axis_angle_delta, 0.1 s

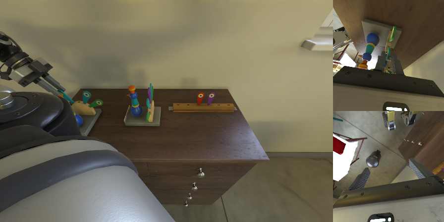R 280 -195 352, 0 0 -100, 0 100 0, 110. L 103 668 145, 33 -38 -87, 75 66 0, 18. Base. Head 45 44. Camera 99 58 446, 52 51 -69, 70 -71 0

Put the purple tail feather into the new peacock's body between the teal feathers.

right position: 0.0 0.0 0.0
left position: -1.0 1.1 3.5; rotation: -0.63 0.51 -0.59 0.1
base: 0.0 0.0 0.0
head: -0.1 0.0
